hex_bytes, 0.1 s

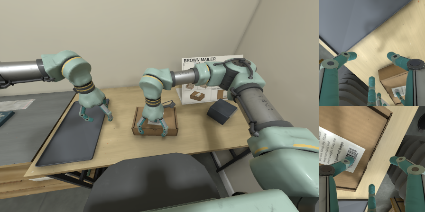R -26 438 278, -2 99 -14, -12 -15 -98, 95, tips 0 -56 147, 48 27 147, -48 28 147. L -271 391 322, 0 100 0, -3 0 100, 81, tips 0 49 147, 42 -24 147, -42 -24 146. Base. Camera 531, 0 72 70, 100 0 0

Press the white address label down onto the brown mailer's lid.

7FB7FA80C8008008005308008008008008008008008008008008008008008008006C5800800800800800800800800800800800800
